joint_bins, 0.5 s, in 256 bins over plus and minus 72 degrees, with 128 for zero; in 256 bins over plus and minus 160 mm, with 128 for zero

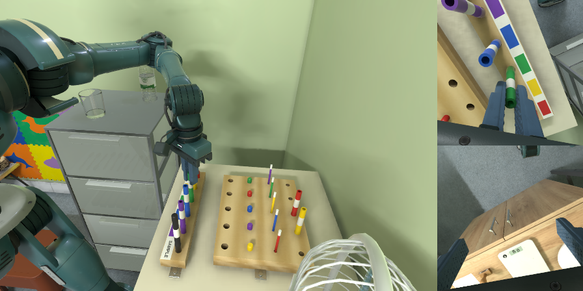R joints -7 118 34 124 128 -93 46, 305 -296 312, 0 0 -100, 0 100 0, 110. L joints 73 81 -84 130 -99 83 -64, 326 318 73, 1 0 -100, -92 39 0, 12. Torso joints 394. Base. Camera 568 -106 483, -31 78 -54, 93 38 2

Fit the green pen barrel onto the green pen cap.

129 127 128 129 128 127 128 255 130 129 130 129 131 131 127 65 128 128 128 128
